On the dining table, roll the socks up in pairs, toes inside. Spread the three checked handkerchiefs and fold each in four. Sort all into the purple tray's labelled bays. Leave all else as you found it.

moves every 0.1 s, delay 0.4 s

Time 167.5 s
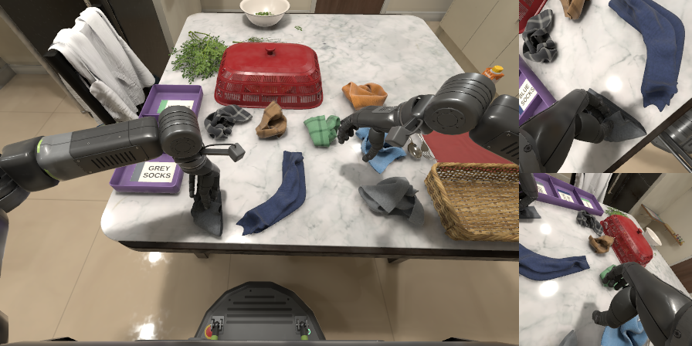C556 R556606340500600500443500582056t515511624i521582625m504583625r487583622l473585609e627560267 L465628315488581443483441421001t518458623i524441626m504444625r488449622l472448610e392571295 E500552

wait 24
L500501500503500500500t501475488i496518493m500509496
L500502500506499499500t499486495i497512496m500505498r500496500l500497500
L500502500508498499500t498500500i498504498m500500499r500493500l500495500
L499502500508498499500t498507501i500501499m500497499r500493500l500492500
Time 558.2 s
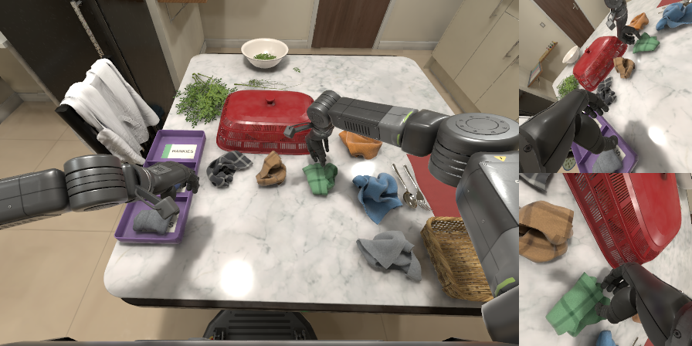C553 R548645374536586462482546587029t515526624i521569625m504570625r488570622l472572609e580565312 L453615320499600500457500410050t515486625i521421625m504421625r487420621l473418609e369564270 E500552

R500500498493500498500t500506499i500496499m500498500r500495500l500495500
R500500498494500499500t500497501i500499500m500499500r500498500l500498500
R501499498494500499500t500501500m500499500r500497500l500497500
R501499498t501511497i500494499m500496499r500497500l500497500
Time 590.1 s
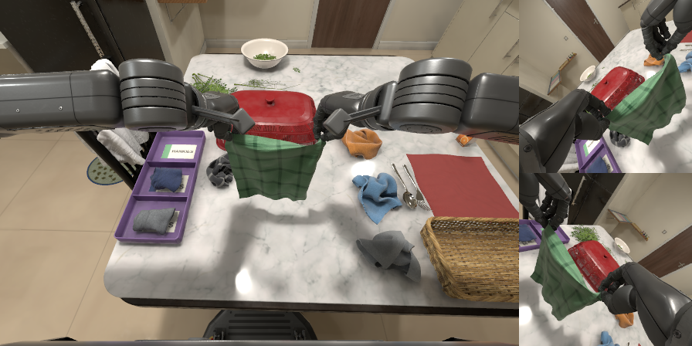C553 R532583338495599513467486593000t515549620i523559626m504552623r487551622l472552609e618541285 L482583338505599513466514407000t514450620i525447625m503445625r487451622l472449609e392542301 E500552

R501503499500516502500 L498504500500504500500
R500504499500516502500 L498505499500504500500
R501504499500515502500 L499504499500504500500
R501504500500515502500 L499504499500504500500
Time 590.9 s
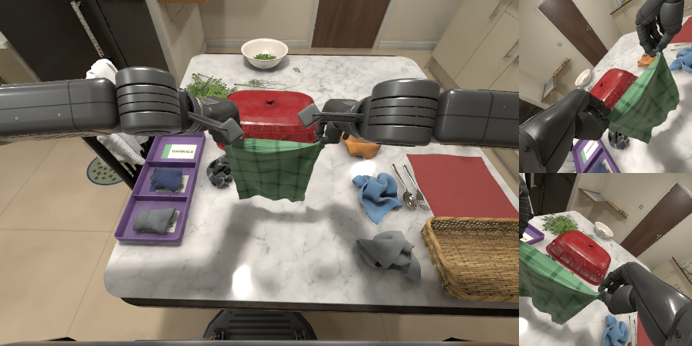C553 R533587339495599515502485599000t515549620i523559626m504552623r487551622l472552609e613542291 L481587339506599513457514411000t514450620i525447625m503445625r487451622l472449609e389545299 E500552

hold
R500499499500500500500
R500499499
hold
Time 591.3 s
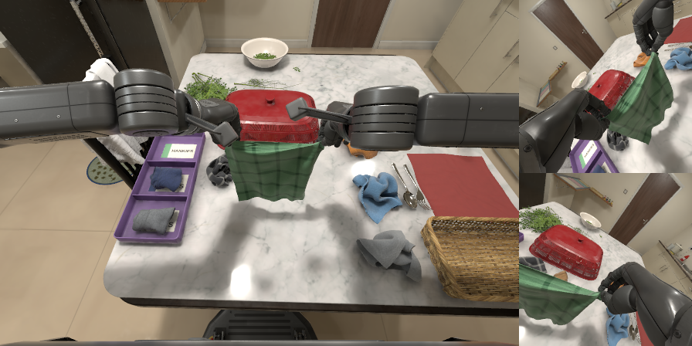C553 R534588339495599515521486597000t515549620i523559626m504552623r487551622l472552609e610542295 L481588339506599512453514413000t514450620i525447625m503445625r487451622l472449609e388546298 E500552

hold
B499500500
B490500500
B476500500
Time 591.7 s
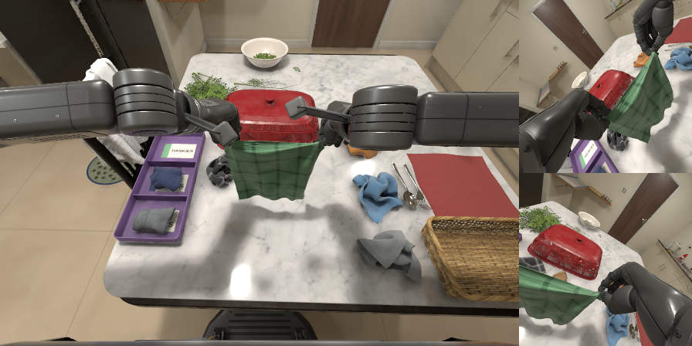C553 R534588339495599515521486597000t515549620i523559626m504552623r487551622l472552609e609542295 L481588339506599512453514413000t514450620i525447625m503445625r487451622l472449609e387546298 E500552

B462500500
L500496492 B452500500
B448500500
B450500500
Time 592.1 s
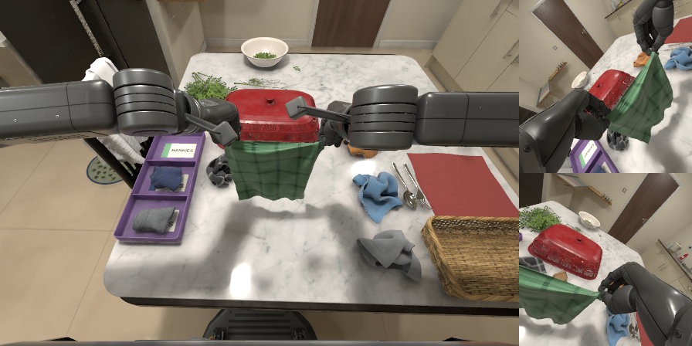C553 R534588338495599515521487597000t515549620i523559626m504552623r487551622l472552609e609541291 L481589338506599511453513413000t514450620i525447625m503445625r487451622l472449609e387545294 E500552

B459500500
B472500500
B488500500
hold
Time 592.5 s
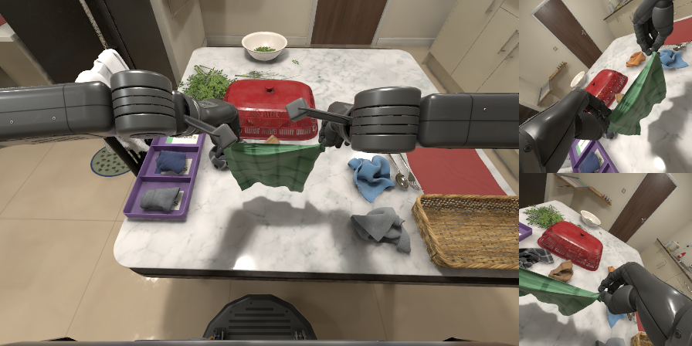C552 R534587338495599516521485597000t515549620i523559626m504552623r487551622l472552609e610542293 L481587338506599513453514413000t514450620i525447625m503445625r487451622l472449609e388546296 E500552

hold
hold
hold
hold
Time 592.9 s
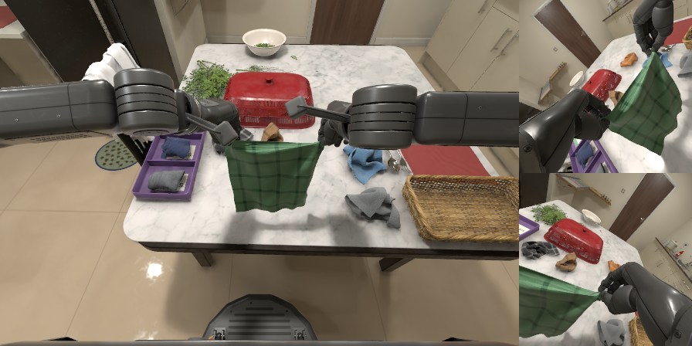C552 R534588340495599516521486597000t515549620i523559626m504552623r487551622l472552609e609542298 L481588340506599513453514413000t514450620i525447625m503445625r487451622l472449609e388546301 E500552

hold
hold
hold
hold
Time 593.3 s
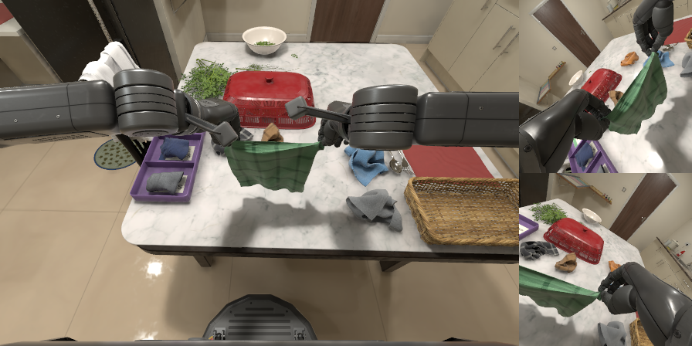C553 R534588338495599515521486597000t515549620i523559626m504552623r487551622l472552609e609542294 L481588338506599512453514413000t514450620i525447625m503445625r487451622l472449609e388546298 E500552

hold
R500499491498495499500 L500499491498499501500
R499500483495490498500 L500500483495497502500
R500500480493487497500 L501500480494496503500
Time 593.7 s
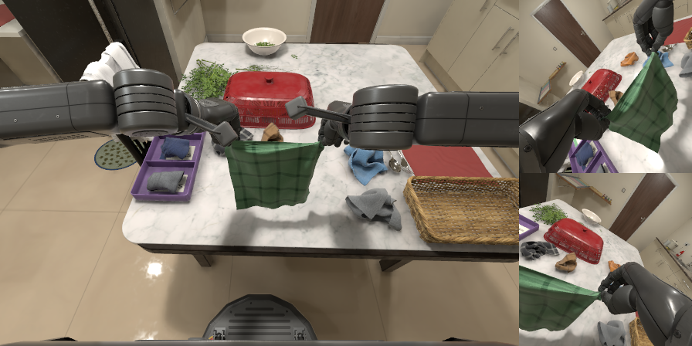C553 R534588339495599515521486597000t515549620i523559626m504552623r487551622l472552609e609542295 L481588339506599512453514413000t514450620i525447625m503445625r487451622l472449609e388546298 E500552

R500501481493487497500 L501501481494496503500
R500502483493486497500 L501501483494497503500
R499503484493486497500 L501502484494497503500
R499502485493487497500 L501502485494496503500
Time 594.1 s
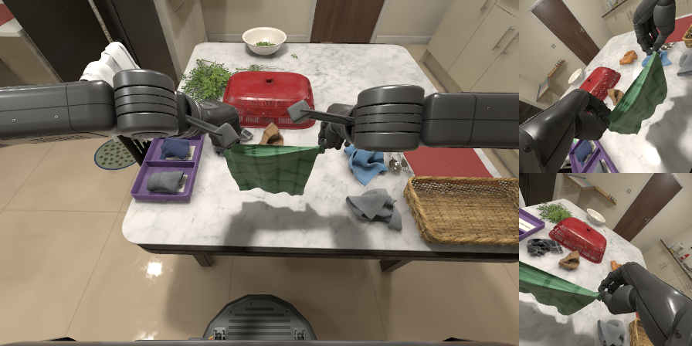C553 R533588336495599512514489598000t515549620i523559626m504552623r487551622l472552609e611541293 L481588336505599509454510412000t514450620i525447625m503445625r487451622l472449609e388545299 E500552

R499502486493488498500r500499500 L500502486494496503500
R499503487494492498500 L500502487495498503500
R500503487495497499500 L500503487496500502500
R499504488496500499500 L500504488496500501500
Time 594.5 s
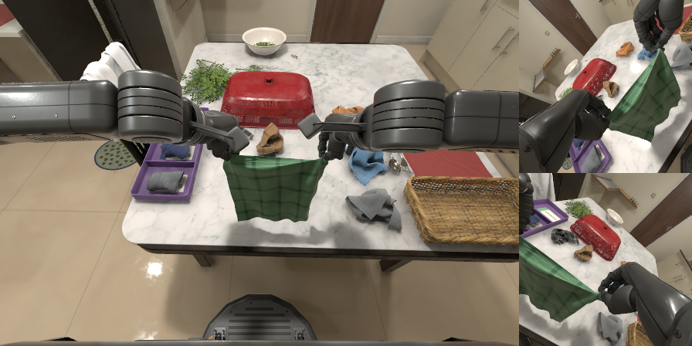C553 R533589328498600501494499600000t515550620i523559626m504552623r487551622l472552609e614541290 L481589329501600501459501409000t514450620i525447625m503445625r487451622l472449609e391544301 E500552

R499504489496501499500 L500504489496500501500
R499505489496500499500e498497502 L500505490496500502500
R500505491496500499500 L500505491496500502500
R500505492496500499500 L500506491496500502500
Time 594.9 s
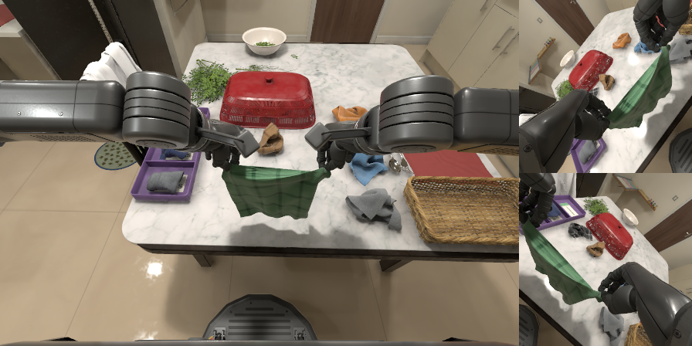C553 R533591323501600493483508598000t515550620i524559626m504552623r487550622l472552609e615541289 L481591323497600493462493408000t514450620i525447625m503445625r487451622l472449609e393543303 E500552

R500505493496500500500 L500505492496500501500e502498501
R499503495497500500500 L500503495
hold
hold
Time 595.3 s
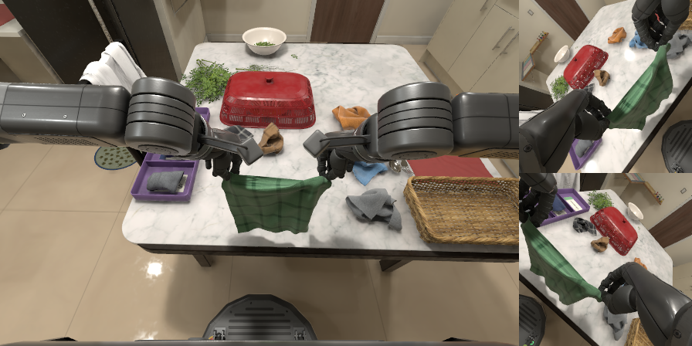C553 R533593319503599487483513598000t515550620i524559626m504552623r487550622l472552609e615541289 L481593319495599488463487408000t514450620i525447625m503445625r487451622l472449609e395543304 E500552

hold
hold
hold
hold
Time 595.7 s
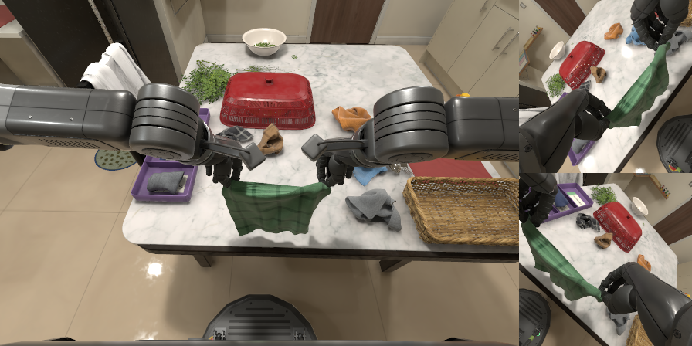C553 R533595317503598483483517597000t515550620i524559626m504552623r487550622l472552609e615541290 L481595317494599484463483409000t514450620i525447625m503445625r487451622l472449609e395543304 E500552

hold
hold
hold
hold
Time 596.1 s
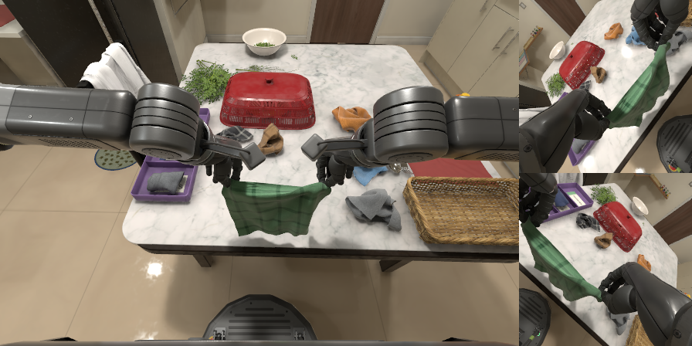C553 R533595317503598483483518597000t515550620i524559626m504552623r487550622l472552609e615541290 L481595317494599484463483409000t514450620i525447625m503445625r487451622l472449609e395543304 E500552

hold
R500511500 L500503500500500501500
R499522502 L500507501
R499527504 L500510503
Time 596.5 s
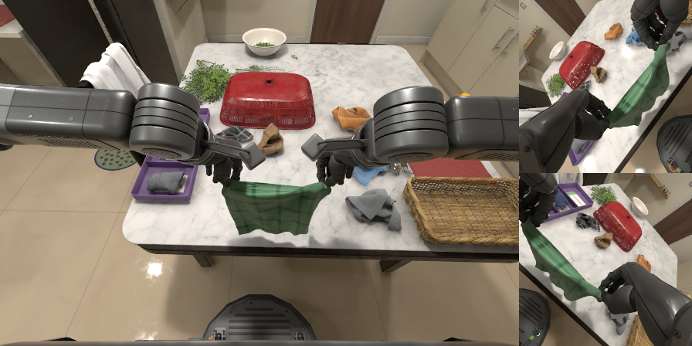C553 R533595317503598483483517597000t515550620i524559626m504552623r487550622l472552609e615541290 L481595317494599484463483409000t514450620i525447625m503445625r487451622l472449609e395543304 E500552

R499523506i496480492 L500511506
R500519510 L499512511
R500515515 L499512515
R500513520m501495498 L499512520500500500500
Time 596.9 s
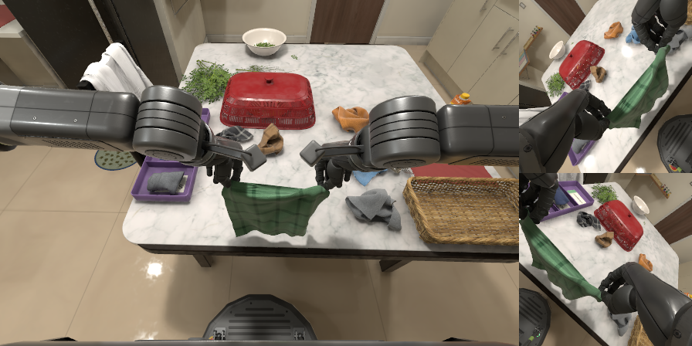C553 R533601317503598483483518597000t515550620i524559626m504552623r487550622l472552609e614545291 L481597317493598484463483409000t514450620i525447625m503445625r487451622l472449609e396545305 E500552

R500513523 L499513523
R500514522 L499515522
R500515521500500500500 L499516521499500500500
R500516520499500500500e492506507 L500517519
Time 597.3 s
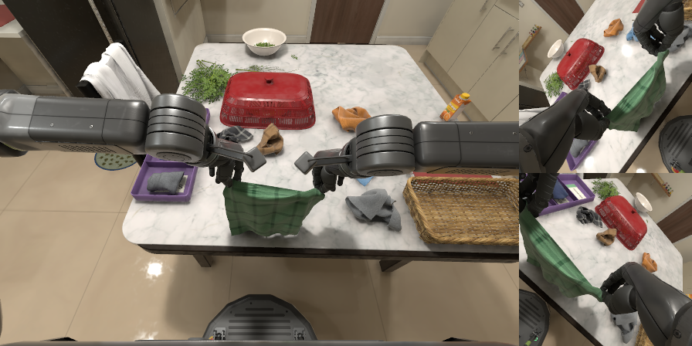C553 R533608322503598483483518597000t513550620i520559626m504552623r487550622l472552609e614549291 L481602322493598484463483409000t514449620i525447625m503445625r487451622l472449609e396547305 E500552

R499518520499500500500e492504508 L500518520499500501500
R500519519499500500500 L499519519499500501500e507506504
R500518517499500500500 L499518517
R500511510 L499511510500500500500
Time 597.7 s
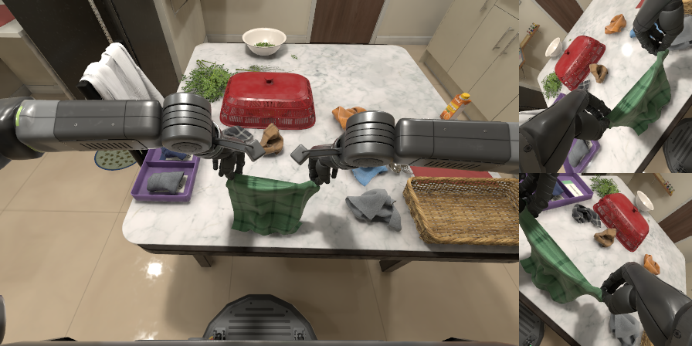C553 R533614331503598482483518597000t513550620i520559626m504553624r487550622l472552609e612552293 L481608331493598483463481409000t514449620i525447625m503445625r487451622l472449609e397551305 E500552

R500504503 L499504503
L500499499500500500500
hold
hold
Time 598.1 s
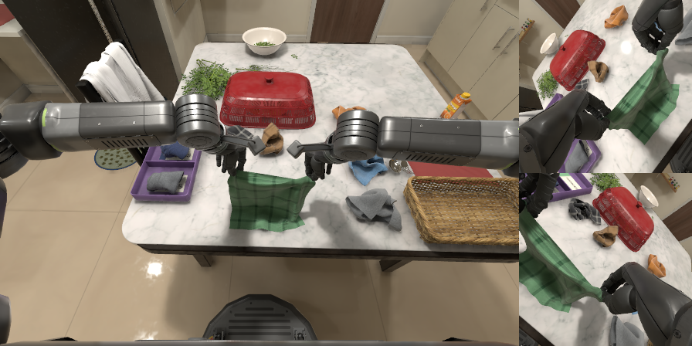C553 R533623339503598480483521596000t513550620i520559626m504553624r487550622l472552609e608554296 L481616339492598481463479409000t514449620i525447625m503445625r487451622l472449609e399555306 E500552

hold
hold
hold
hold
